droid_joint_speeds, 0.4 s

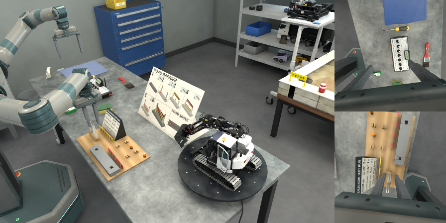R joints 113 63 -108 126 -80 86 -40, 474 -330 137, 0 0 -100, -98 -18 0, 34. L joints 123 51 -97 111 -64 100 -19, 509 276 305, 0 0 -100, 98 18 0, 128. Torso joints 521. Base. Camera 373 -1454 878, 35 76 -55, 89 -45 -6

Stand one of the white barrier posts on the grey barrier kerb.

[-0.01, 0.00, 0.00, 0.00, -0.01, -0.01, 0.00, 0.73, 0.00, 0.00, 0.00, 0.00, 0.00, 0.00, 0.00, 0.00, 0.000, 0.000, 0.000, 0.000]
